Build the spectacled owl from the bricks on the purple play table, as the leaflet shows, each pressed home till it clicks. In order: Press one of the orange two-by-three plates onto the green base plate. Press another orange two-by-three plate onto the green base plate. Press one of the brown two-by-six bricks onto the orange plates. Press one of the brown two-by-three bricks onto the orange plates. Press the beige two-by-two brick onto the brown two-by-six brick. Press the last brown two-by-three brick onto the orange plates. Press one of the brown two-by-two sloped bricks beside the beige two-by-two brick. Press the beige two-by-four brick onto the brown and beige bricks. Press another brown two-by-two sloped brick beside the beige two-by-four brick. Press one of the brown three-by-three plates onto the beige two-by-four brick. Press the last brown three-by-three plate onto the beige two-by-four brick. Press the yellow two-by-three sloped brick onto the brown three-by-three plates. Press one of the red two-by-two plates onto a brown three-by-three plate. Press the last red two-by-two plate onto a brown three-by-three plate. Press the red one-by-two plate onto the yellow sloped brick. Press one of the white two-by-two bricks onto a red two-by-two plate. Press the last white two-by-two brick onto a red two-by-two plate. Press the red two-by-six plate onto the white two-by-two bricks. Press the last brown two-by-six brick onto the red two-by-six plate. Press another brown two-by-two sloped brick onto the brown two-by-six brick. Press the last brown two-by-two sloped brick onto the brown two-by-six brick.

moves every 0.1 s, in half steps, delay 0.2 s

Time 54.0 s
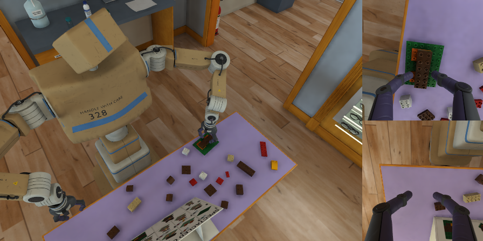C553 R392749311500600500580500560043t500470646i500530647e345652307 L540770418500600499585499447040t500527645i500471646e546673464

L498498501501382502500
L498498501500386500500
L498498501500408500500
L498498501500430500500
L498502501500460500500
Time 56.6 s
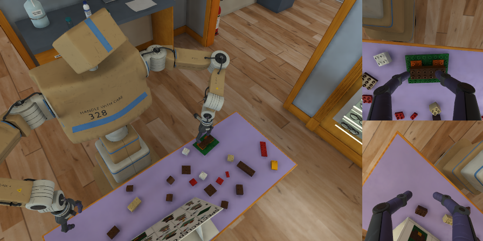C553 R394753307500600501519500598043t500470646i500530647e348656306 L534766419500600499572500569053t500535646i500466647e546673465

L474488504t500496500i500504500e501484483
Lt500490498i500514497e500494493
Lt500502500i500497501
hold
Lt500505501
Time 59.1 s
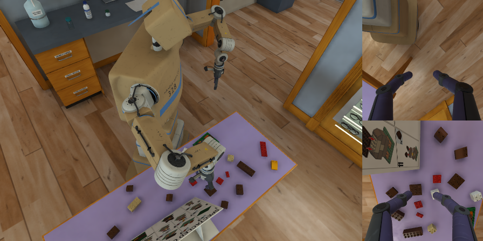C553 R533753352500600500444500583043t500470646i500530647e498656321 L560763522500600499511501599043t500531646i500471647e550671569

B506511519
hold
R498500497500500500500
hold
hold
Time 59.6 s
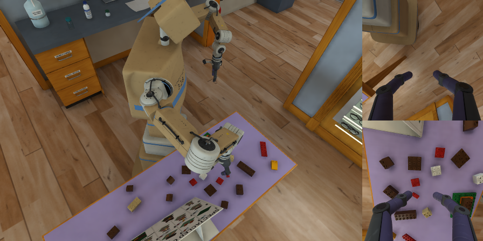C553 R549753365500600500436500577043t500470646i500530647e517656331 L559762537500600499501501600043t500531646i500471647e545671583

R499496503
hold
hold
R501500497500498500500
R508502495500492500500
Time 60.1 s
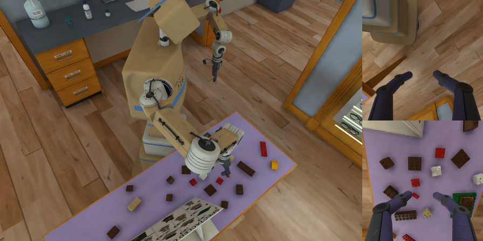C553 R549754365500600500436500577043t500470646i500530647e517656332 L559762537500600500501500600043t500531646i500471647e545671583

R529512482499476498500e511518507
R553524468499458498500e520526509
R575536455500440500500e536524522
R587540447500430500500
R592542444499426498500
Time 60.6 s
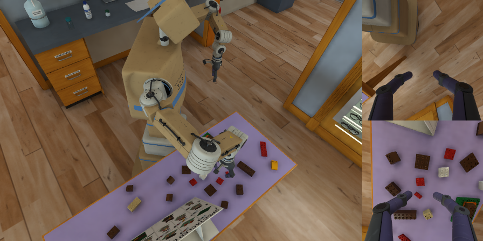C553 R555757361500600500425500566043t500470646i500530647e519659333 L559762537500600500501500600043t500531646i500471647e545670582

R585540448498430497500e554538551
R565538461498448497500e539546546
R543534475500466496500e527544535
R520520487500482496500e515528519
R505510497
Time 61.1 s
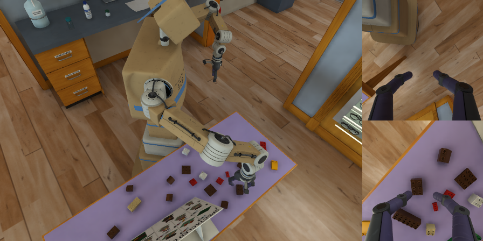C553 R576768349499600500401499514044t500470646i500530647e531667344 L559762537500600500501500600043t500531646i500471647e545671583

R497502499
hold
hold
hold
R497500502
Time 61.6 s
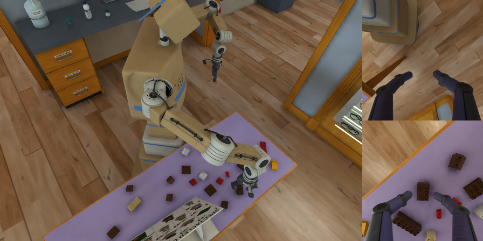C553 R579771347501600500400501506044t500470646i500530647e533670346 L559762537500600500501500600043t500531646i500471647e545671583

R497506502
R496524505500502500500
R496538505t500504500i500496500
R495534503t500508498i500489498
R497518499500500500500t500505500i500496500
R498504501t500505500i500496500
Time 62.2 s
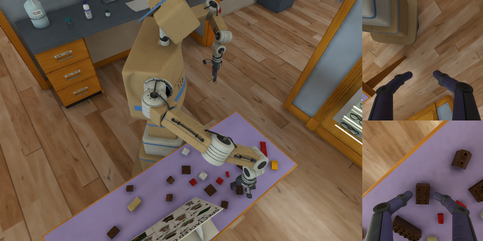C553 R579777348500600500400500507040t500472646i500528646e533674347 L559762537500600500501500600043t500531646i500471647e545671583

Rt500503501i500497501
Rt500504500
Rt500501500i500499500
Rt500513495i500482493
Rt500524490i500467484
Rt500530485i500458476
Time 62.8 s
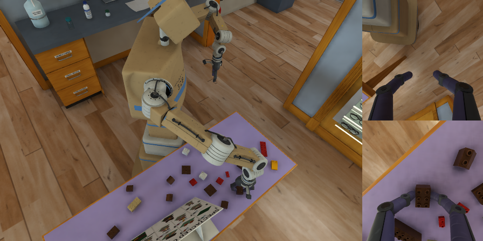C553 R579779348500600500400500507029t500477646i500523647e534675348 L559762537500600500501500600043t500531646i500471647e545671583

hold
R497496499t500529485i500458476
R497494499
R497488499t500528486
R496470505500502500500
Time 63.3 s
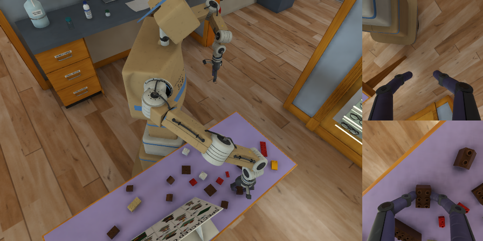C553 R579779348500600500400500507025t500480645i500522646e534676348 L559762537500600500501500600043t500531646i500471647e545671583

R492454514500504500500
R479452542500512500500
R468460573500520500500
R458474598500526500500
R453486613501530502500
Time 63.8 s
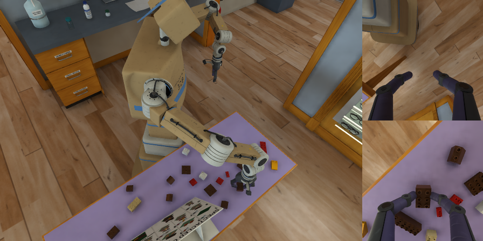C553 R577772352501600500401501511025t500480645i500522646e532670345 L559762537500600500501500600043t500531646i500471647e545671583

R448490623501534502500
R449490625501536502500e527508535
R450492622501534502500e536508549
R448492623501534502500
R448492623501536502500
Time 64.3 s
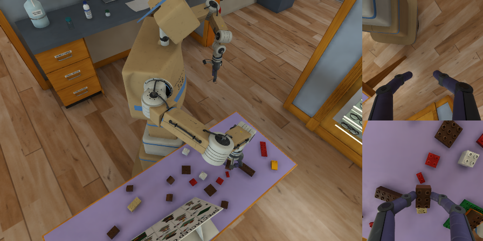C553 R566767380501600499407501537025t500480645i500522646e533670347 L559762537500600500501500600043t500531646i500471647e545671583

R449490620503534501500e539506577
R449492620503534501500e541500595
R454496607501532502500e535496596
R463504583501526502500e525498584
R475510554500516500500e513506554
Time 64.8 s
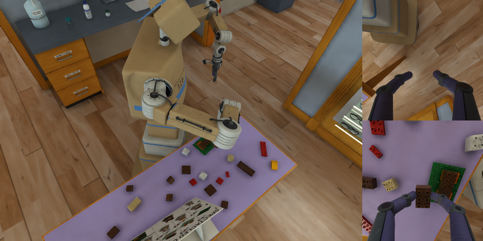C553 R553766411501600500422501563025t500480645i500522646e543672365 L559762537500600500501500600043t500531646i500471647e545671583

R487510527502508499500e504510526
R494506509e501506509
hold
hold
hold
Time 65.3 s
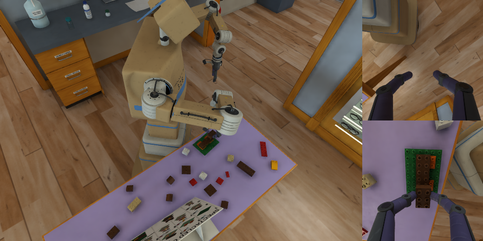C553 R547768425501600500431500573025t500480645i500522646e547673378 L559762537500600500501500600043t500531646i500471647e545671582

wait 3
R497500495
R497500492
R498502494
R498504497
R499506498
R499506498
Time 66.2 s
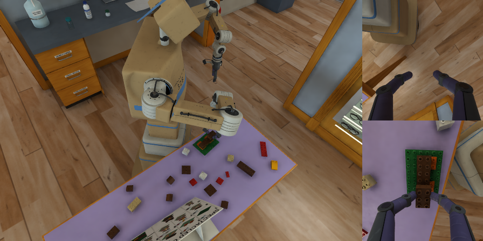C553 R547769424500600500431500573025t500480645i500522646e547673377 L559762537500600500501500600043t500531646i500471647e545671582

R497506499
R497506499
R497510499
R496514498
R496514498
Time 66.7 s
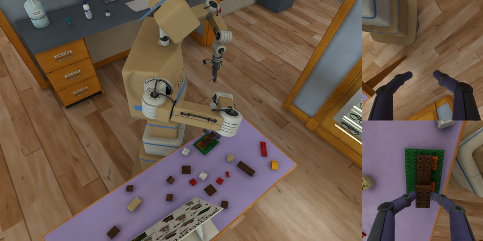C553 R548770424501600500431500573025t500480645i500522646e546674378 L559762537500600500501500600043t500531646i500471647e545671582

R496514498
hold
hold
R496506498t500522490i500467485
R496502498t500508498i500488497
R496500498t500499500i500501500
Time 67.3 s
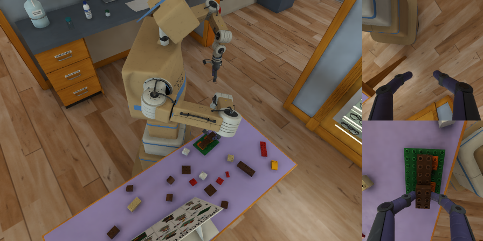C553 R547771424501600500431500572024t500480645i500521645e546675378 L559763537500600500501500600043t500531646i500471647e545671582

R496498498t500497500i500503500
Rt500495500i500504500
R497498499t500492500i500506500
R497494499t500493501i500506501
R499488498500498500500i500504501
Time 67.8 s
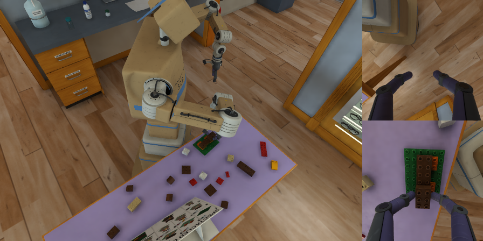C553 R547771424501600500431500573033t500476645i500525646e546675378 L559763537500600500501500600043t500531646i500471647e545671582

R503472493500496500500
R509460485500492500500
R527460464500482500500
R547474439500468500500
R563492417500456500500
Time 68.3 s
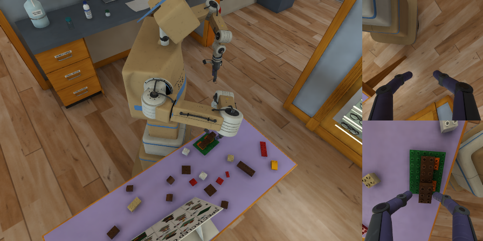C553 R549766422501600500428500569044t500470646i500530646e546672376 L559762537500600500501500600043t500531646i500471647e545671583

R571506407500450500500
R575516405500448500500
R570522413499452498500e492494479
R551524435499462498500
R533524455499474498500
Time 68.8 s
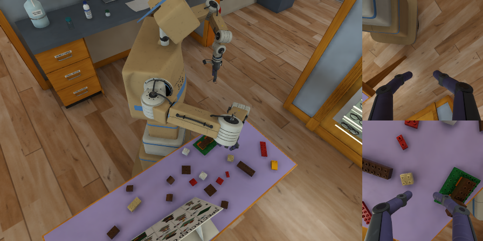C553 R566766401499600500407499536044t500470646i500530646e543667363 L559762537500600500501500600043t500531646i500471647e545671583

R515516479499488498500
R505508492
hold
hold
hold
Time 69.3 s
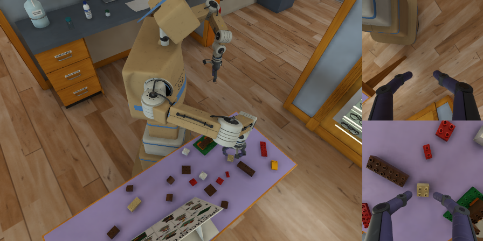C553 R573771393500600500402500521044t500470646i500530646e543668362 L559762537500600500501500600043t500531646i500471647e545671583

hold
R497502499
R498508501
R498524504
R498538504t500504500i500496500
R497534502t500508498i500489497
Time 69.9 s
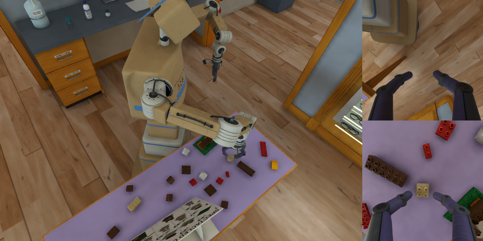C553 R573772393500600500402500521044t500470646i500530646e543668363 L559762537500600500501500600043t500531646i500471647e545671583

R498518501t500504500i500496500
R497506499t500504500i500496500
Rt500503501i500498501
Ri500497501
Rt500501500i500496500
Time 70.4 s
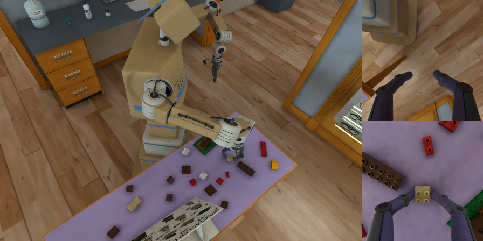C553 R573779394500600500402500521032t500475646i500524646e543673365 L559762537500600500501500600043t500531646i500471647e545671583

Rt500510496i500485495
Rt500521491i500469486
Rt500530485i500459476
hold
Rt500529486i500459477
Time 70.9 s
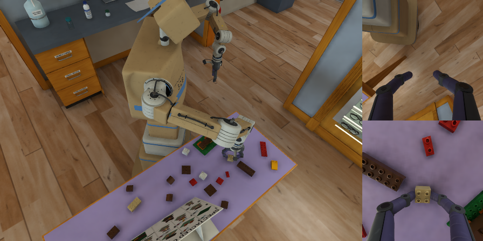C553 R573779394500600500402500521025t500479645i500521646e543673365 L559762537500600500501500600043t500531646i500471647e545671583

hold
Ri500459476
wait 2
R499494498
R497486499
R490468504500504500500
R479450511500510500500
R454444529500522500500
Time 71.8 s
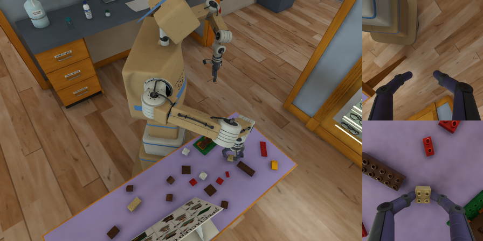C553 R573778394500600500402500521025t500480645i500521646e543673365 L559762537500600500501500600043t500531646i500471647e545671583

R427448549500536500500
R404456566501548502500e503488505
R392466573501554502500e509500522
R394482572501554502500e515512538
R406500565501548502500e517522549
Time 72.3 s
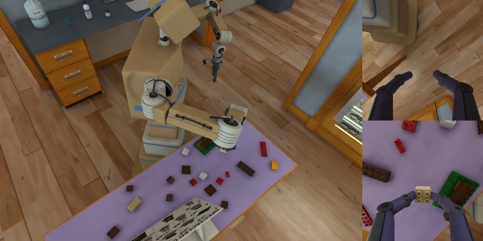C553 R560766403501600500410501544025t500480645i500521646e542667362 L559762537500600500501500600043t500531646i500471647e545671583

R439518541501532502500
R466528521501516502500
R485522507501506502500
R494510502
R497502499
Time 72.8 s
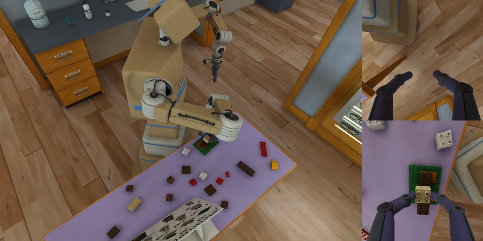C553 R541767417501600500430501572025t500480645i500521646e545672371 L559763537500600500501500600043t500531646i500471647e545671583

hold
hold
hold
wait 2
R501500502
R505500504
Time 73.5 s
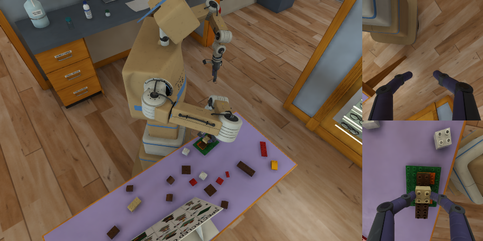C553 R540769417500600500431500572025t500480645i500521646e545674371 L559762537500600500501500600043t500531646i500471647e545671583

R504500502
R501502502
R498504501
R497506499
R499506498
